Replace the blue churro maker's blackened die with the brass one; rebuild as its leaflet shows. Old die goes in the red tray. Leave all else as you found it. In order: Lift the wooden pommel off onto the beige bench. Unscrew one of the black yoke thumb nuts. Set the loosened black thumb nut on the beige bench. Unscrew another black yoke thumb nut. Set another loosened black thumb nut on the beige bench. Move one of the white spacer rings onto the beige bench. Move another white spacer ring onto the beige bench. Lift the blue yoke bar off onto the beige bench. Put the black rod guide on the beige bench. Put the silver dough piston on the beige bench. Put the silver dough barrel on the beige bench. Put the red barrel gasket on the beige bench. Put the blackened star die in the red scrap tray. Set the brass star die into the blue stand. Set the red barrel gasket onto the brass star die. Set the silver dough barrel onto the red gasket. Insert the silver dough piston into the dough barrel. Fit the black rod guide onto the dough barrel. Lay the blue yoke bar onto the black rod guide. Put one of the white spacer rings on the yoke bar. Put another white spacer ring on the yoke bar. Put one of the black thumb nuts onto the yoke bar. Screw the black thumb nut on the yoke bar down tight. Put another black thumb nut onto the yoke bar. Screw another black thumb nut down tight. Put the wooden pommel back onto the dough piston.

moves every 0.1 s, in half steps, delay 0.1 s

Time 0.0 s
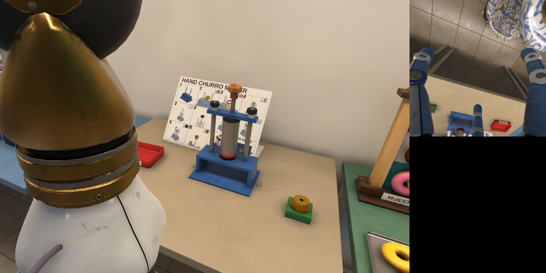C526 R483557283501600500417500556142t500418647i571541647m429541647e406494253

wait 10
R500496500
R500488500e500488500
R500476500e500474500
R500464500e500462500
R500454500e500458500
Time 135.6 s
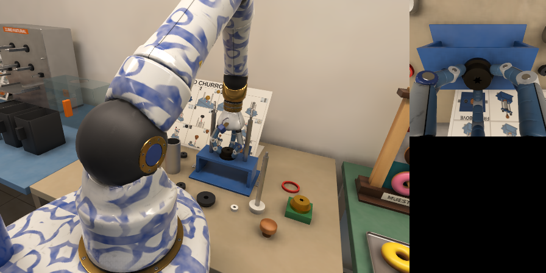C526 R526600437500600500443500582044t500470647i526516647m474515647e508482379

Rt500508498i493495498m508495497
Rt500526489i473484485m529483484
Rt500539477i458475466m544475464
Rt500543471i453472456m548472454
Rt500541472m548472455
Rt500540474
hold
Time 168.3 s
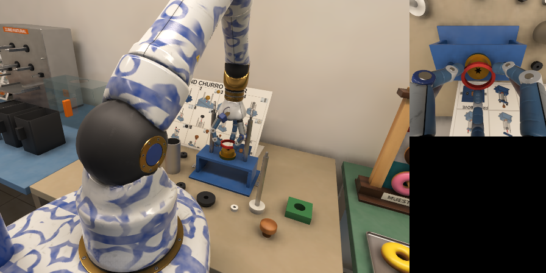C526 R526593437500600499443500582054t500466646i531518646m469518646e506478376

hold
hold
hold
hold
R502502502500490500500
R501506504500480500500
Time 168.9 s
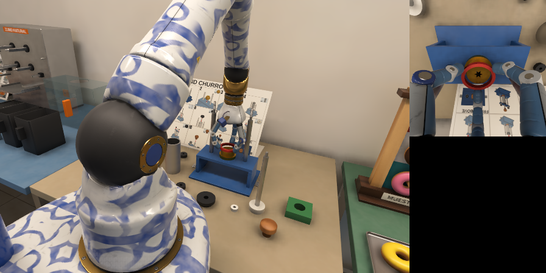C526 R526594437500600500442500581054t500466646i531518646m469518646e507479377

R502506502500480500500
R500506500500488500500
R498504500500508500500
R498502498500526500500
R498502498500536500500
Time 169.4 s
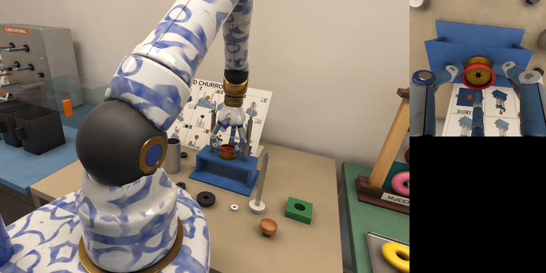C526 R526596437500600500438500578054t500466646i531518646m469518646e508480377

R500502498500532500500
R500502500500506500500
R500502500500478500500
R500502500500466500500
R500504500500468500500
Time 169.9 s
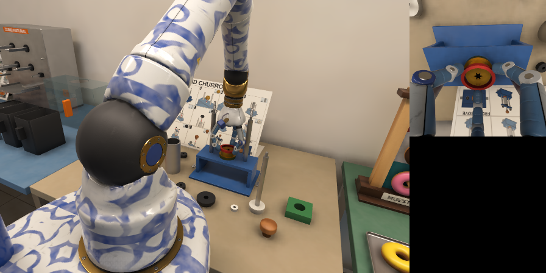C526 R526597437500600500442500581054t500466646i530517646m469518646e507480378

R500506500500492500500
R500506500500522500500
R500506500500536500500
R500508500500534500500
R500510500500510500500
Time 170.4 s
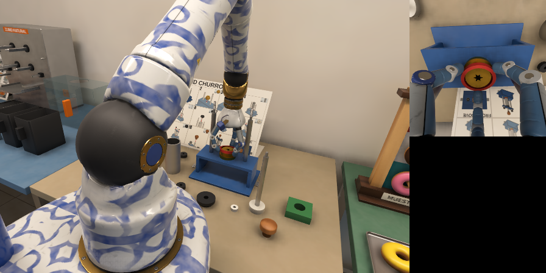C526 R526598437500600500449500586055t500466646i531517646m468519646e507481379

R500510500500486500500
R500508500500482500500i499500500m501500500
R500504500500488500500t500499500i501500500m500501500
R500502500m499501500
Rt500498500i502501500m498501500
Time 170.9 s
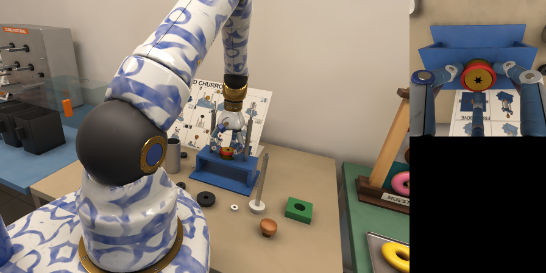C526 R526600437500600500443500582057t500465646i532518646m467519646e508482379

Rt500497500i502501500m498502500
Rt500497500i503502500m497502500
Rt500496500m499501500
R500496500m499500500
R500488500
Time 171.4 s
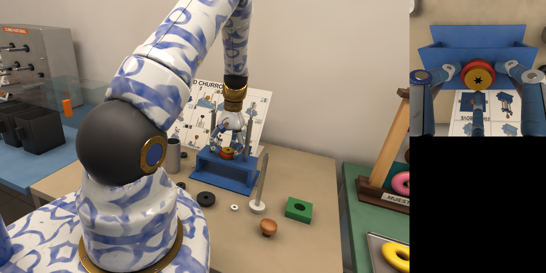C526 R526600437500600500443500582064t500460646i535520646m465521646e508482379

R500484500
R500484500
R500482502
R500482502i500501500
R500486502t500505500i496498500m504498500
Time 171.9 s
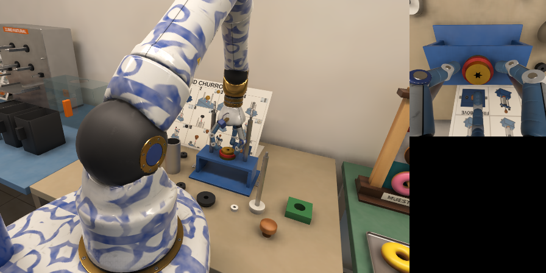C526 R526596437500600500443500582065t500459646i536520646m465521646e507480378

hold
Rt500505500i496498500m504498500
Rt500505500i496498500m504497500
Rt500501500i499500500m501499500
Rt500501500i499499500m501499500
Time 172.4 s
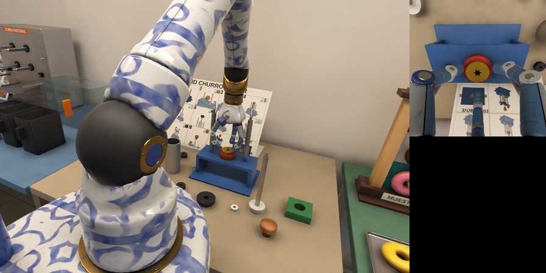C526 R526594437500600500443500582053t500466646i531518646m470518646e507480377

Rt500501500i499499500m501499500
Rt500501500
Rt500501500
Ri498499500m501499500
Rt500501500i499500500
Ri499500500m501500500
Ri499500500m501500500
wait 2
R500502500
R500506500
R500508500
R500508498
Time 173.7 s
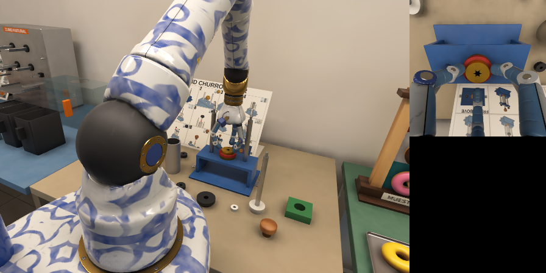C526 R526595437500600500443500582048t500468646i528516646m472516646e507480378

R500508498
R500508500
R500510500
R500508500
R500506500
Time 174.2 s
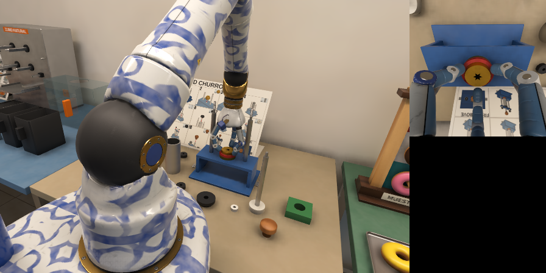C526 R526598437500600500443500582048t500468646i528516646m472516646e507481379

hold
hold
hold
R500494500t500495500i505502500m496502500
R500488500
R500486500i504502500
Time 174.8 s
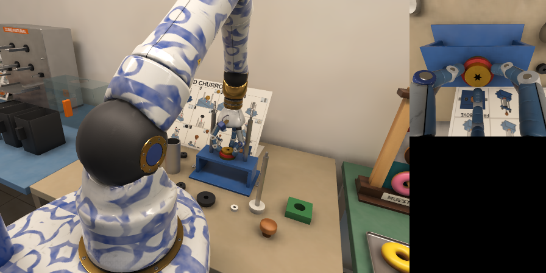C526 R526598437500600500443500582052t500465646i530517646m470517646e507481379

R500486500
R500490500
hold
hold
hold
R500476500
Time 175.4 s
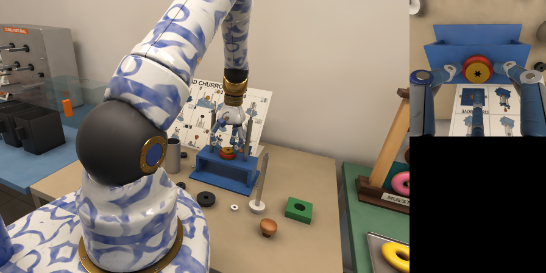C526 R526595437500600500443500582058t500463646i532518646m468518646e507480378

R500446500
R500412498
R500386500
R500372500
R498370500t500497500i503502500m497502500
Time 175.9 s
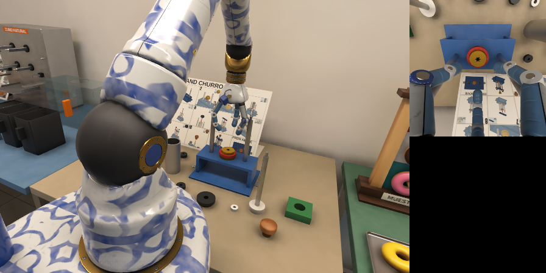C526 R526574437500600500443500582058t500463646i532519646m468518646e504473371

R487384502
R471404504
R442430507
R415458508
R392492509
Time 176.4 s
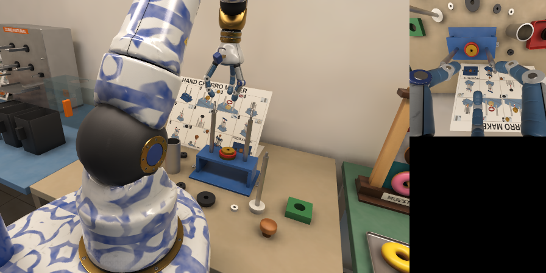C526 R517549438500600500443500582064t500460646i535520646m465520646e496464363

R380524511
R382554511
R392576509
R413596507500498500500
R431606507
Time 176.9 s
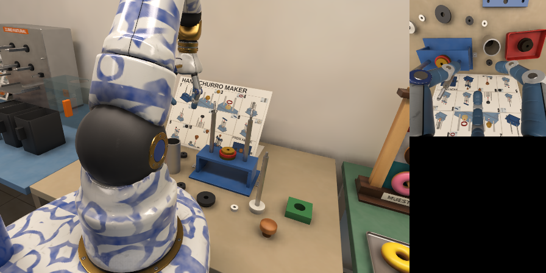C526 R487561441500600499443501582064t500460646i535520646m465520646e487464366

R452606505
R471596500
R488572500
R496548499
R500524500
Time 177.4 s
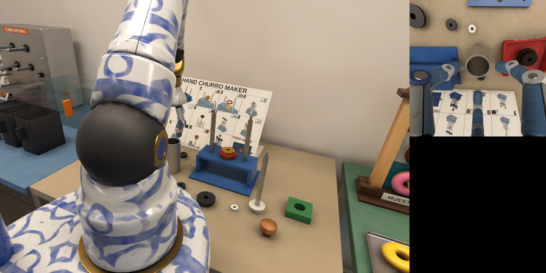C526 R477585442500600499443501582064t500460646i535520646m465520646e485472378

hold
hold
hold
R502514500
R502530500
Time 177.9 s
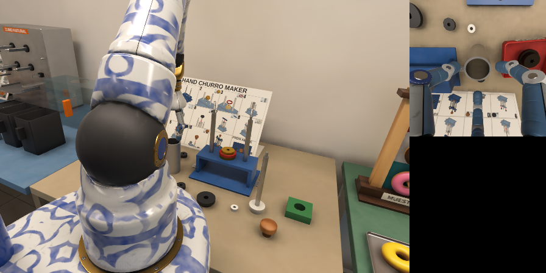C526 R477588442500600500442500582064t500460646i535520646m465520646e485473379

R500544500
R500548500t500502500i498499500m502499500
R500540500t500505500i496498500m504498500
R500528500502500500500
R500514500t500505500i496498500m504498500
